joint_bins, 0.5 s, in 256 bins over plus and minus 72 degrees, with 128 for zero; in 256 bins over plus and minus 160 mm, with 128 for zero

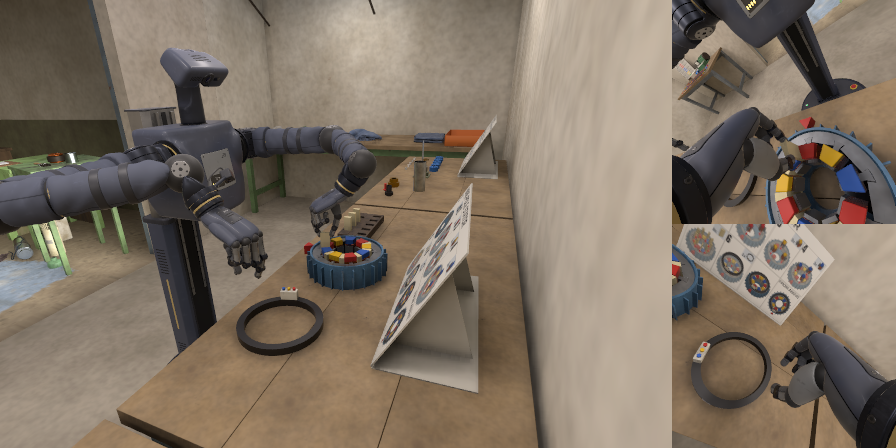R joints 119 88 -112 129 70 -68 45, 450 -350 167, 0 0 -100, 100 0 0, 18, tips 15 23 124, 15 70 126, 7 44 74, -10 41 66, -21 39 59. L joints 93 7 -97 65 132 -94 -104, 478 -23 122, 0 0 -100, 95 32 0, 8, tips 15 -31 124, 15 -63 125, 7 -45 63, -10 -43 56, -22 -41 51. Torso joints 624. Base. Camera 861 -870 505, -36 86 -36, 93 37 -4

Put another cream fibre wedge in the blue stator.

128 128 128 128 128 128 128 48 128 128 128 128 128 128 128 128 128 128 128 128 128 128 128 124 127 124 127 126 133 124 0 128 128 128 128 128 128 128 128 128 128 128 128 128 128 128 129 128 128 128
